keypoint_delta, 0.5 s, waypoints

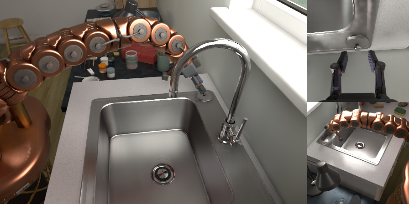R 191 520 724, 57 82 3, -6 0 100, 48. Camera 750, 0 64 77, 100 -1 0

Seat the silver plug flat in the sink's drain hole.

R517526500498500542503500460
